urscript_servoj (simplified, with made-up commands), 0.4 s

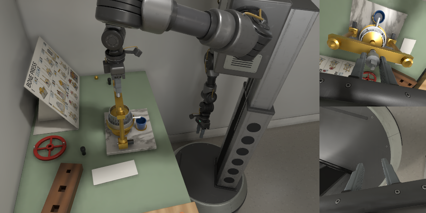R joints 5 7 -116 25 6 -5 -93, 83 -173 397, 3 23 -97, 47 -86 -19, 40. L joints 113 31 -124 115 -63 9 16, 480 243 1016, 0 0 -100, -43 90 0, 29. Torso joints 798. Base. Camera 219 936 1572, 10 -74 -66, -98 -18 6
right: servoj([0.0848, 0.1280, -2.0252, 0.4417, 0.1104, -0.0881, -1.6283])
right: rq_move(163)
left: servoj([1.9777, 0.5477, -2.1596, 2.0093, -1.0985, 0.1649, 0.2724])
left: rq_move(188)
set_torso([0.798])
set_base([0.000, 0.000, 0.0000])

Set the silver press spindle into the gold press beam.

right: servoj([0.0801, 0.1179, -2.0243, 0.4162, 0.1100, -0.0730, -1.6269])
left: servoj([2.0006, 0.5289, -2.2078, 2.0090, -1.0536, 0.1698, -0.5865])
left: rq_move(254)
set_torso([0.799])
set_base([0.000, 0.000, -0.0004])
